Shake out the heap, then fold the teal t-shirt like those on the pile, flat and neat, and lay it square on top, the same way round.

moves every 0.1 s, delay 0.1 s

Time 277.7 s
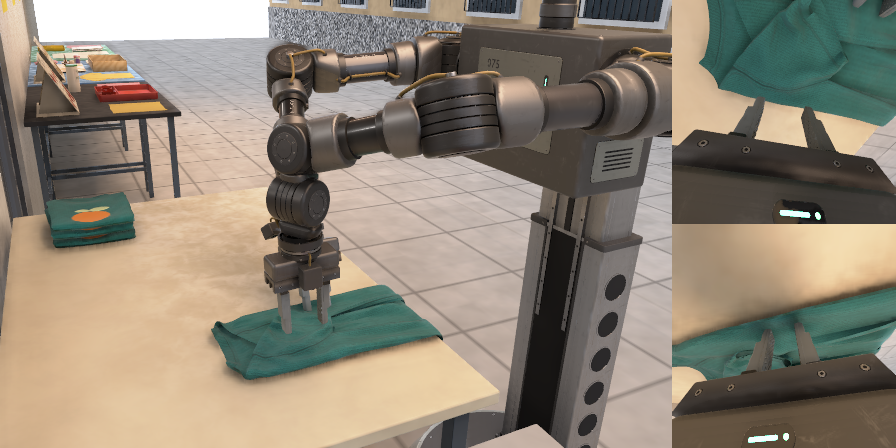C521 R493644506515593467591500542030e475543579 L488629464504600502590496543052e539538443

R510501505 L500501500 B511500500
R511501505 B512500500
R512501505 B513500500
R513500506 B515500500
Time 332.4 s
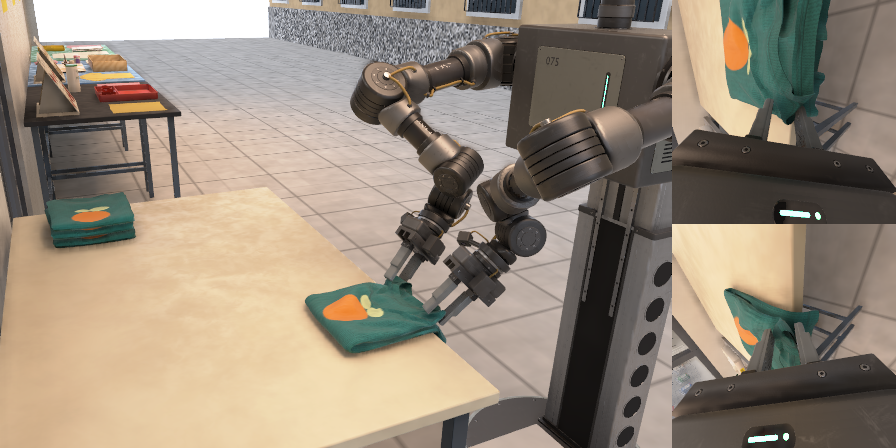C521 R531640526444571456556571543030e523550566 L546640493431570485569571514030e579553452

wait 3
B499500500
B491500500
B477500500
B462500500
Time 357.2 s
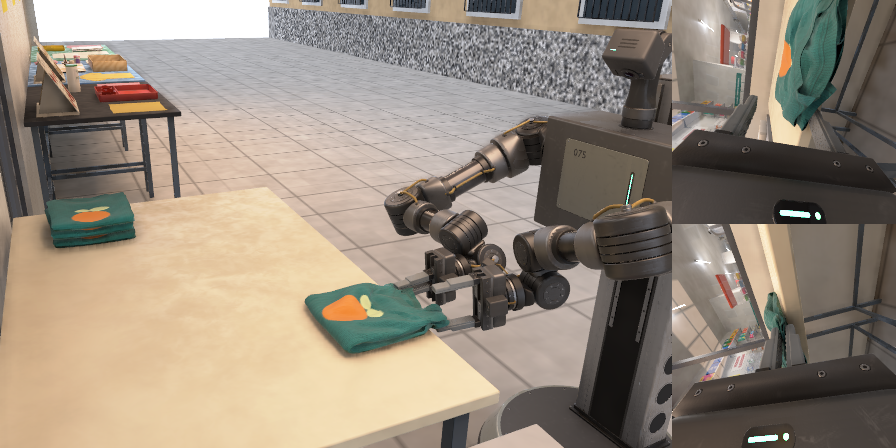C521 R532644526409512460511599505008e547630607 L547638494403512481512599502057e609583458

L499515498500503500461e483482530
L500513498500502500460
L501510500500501500472
L502508501
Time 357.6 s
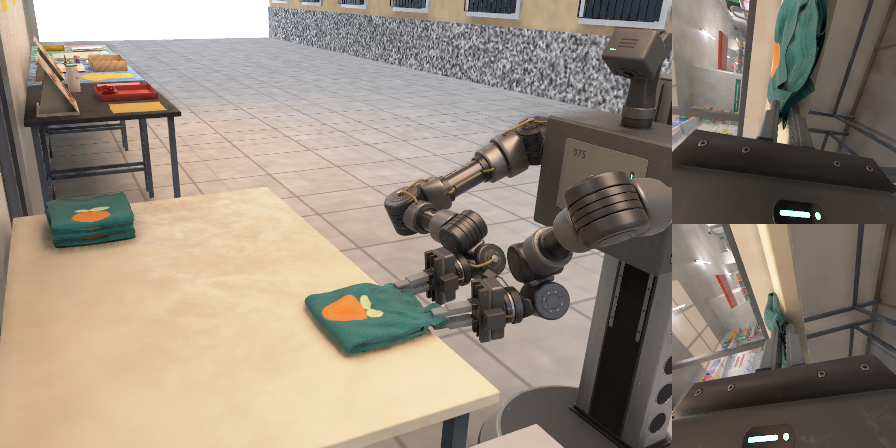C521 R533644526409512460511599505008e547630607 L547643494402512484512599502007e604578468

hold
hold
hold
L500500500
hold
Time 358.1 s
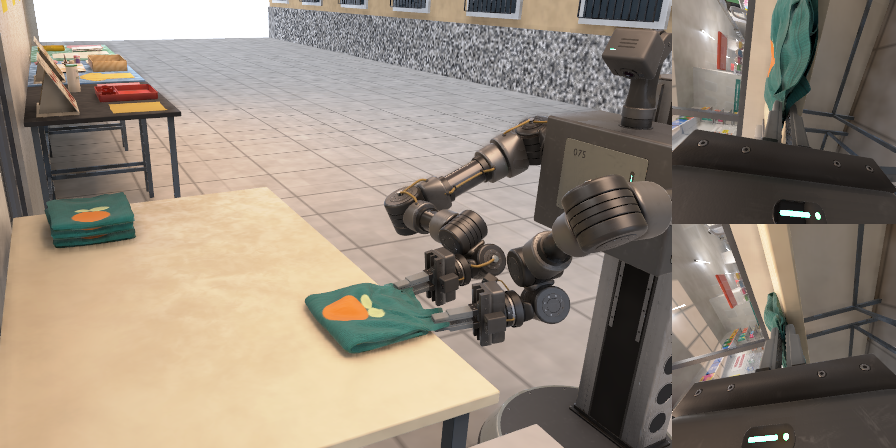C521 R533644526409512460511599505008e547630607 L547644494402512484512599502007e604580467

L500499500
R500496500e500497500 L500496500e500495501
R500492500e500493500 L500492500e500490501
R500487500e500487500 L500487500e499486501
R501483500e500483500 L500483500e500483501
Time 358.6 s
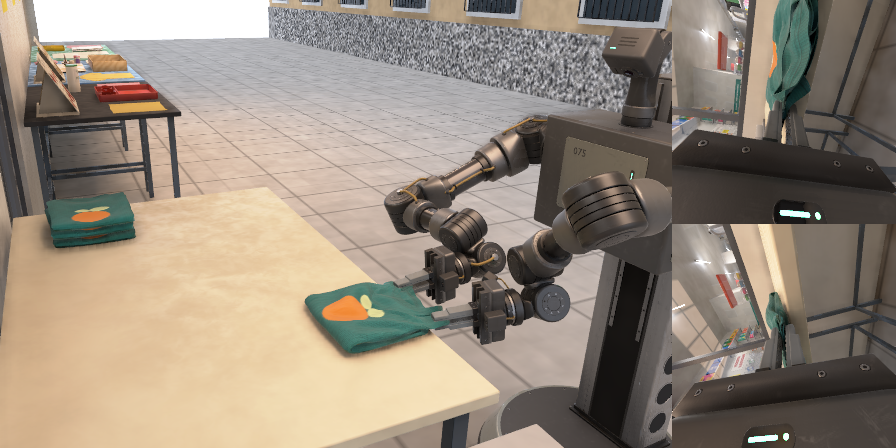C521 R532642526409512460511599505008e547627607 L547642494402512484512599502007e604576468

R501479500e500480500 L500479500e500480500
R500475500e500479501 L501475500e501477498
R500473500e500479501 L501473500e502475497
R500475500e500479501 L501476500e501476499
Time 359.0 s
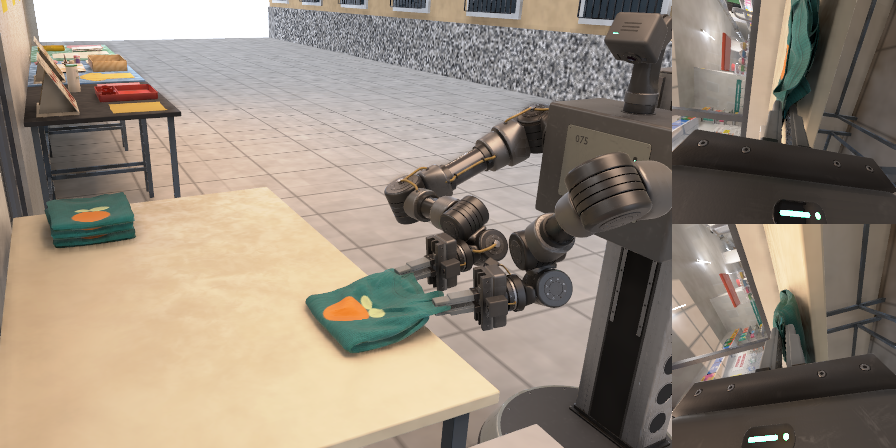C521 R532633526409512460511599505008e547619607 L547633494402512484512599502007e605567467

R501479500e500479500 L500479501e500479501
R500480501e500479500 L500480501e499480501
R500476500e500478500 L500476500e500477500
R500477500e500477500 L501477500e500478500
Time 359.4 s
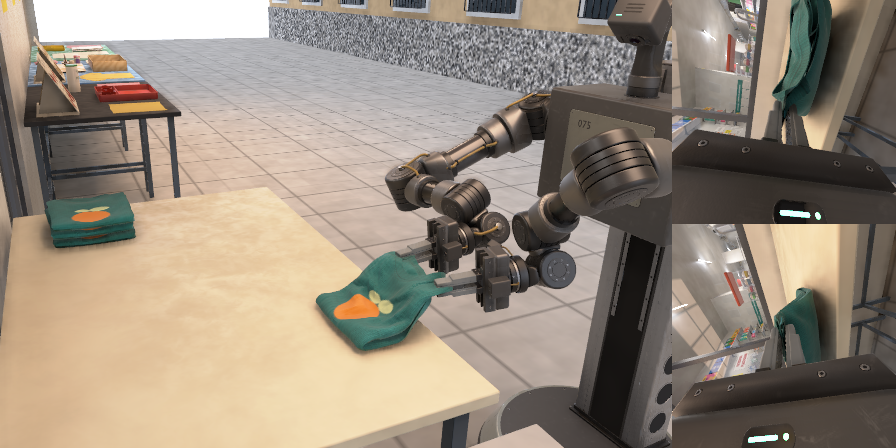C521 R533624526409512460511599505008e547610607 L547624494402512484512599502007e605558467

R500477500e500477500 L501477500e500478500
R500478500e500477500 L500478500e500478501
R500478500e500478500 L500478500e500478501
R500477500e500478500 L500478500e500478501
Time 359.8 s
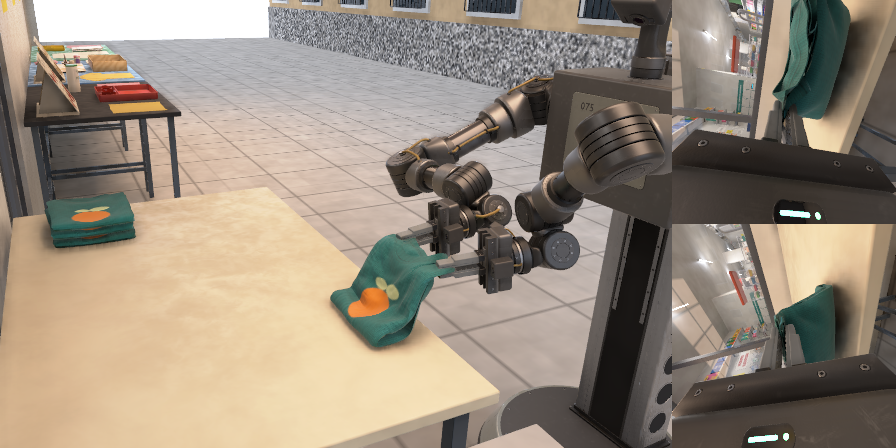C521 R533615526409512460511599505008e547601607 L547614494402512484512599502007e605549467

R501478500e500477500 L500478500e500478500
R501477500e500478500 L500477500e500478500
R500478500e500478500 L500477500e500478500
R500477500e500478501 L500477500e500477500
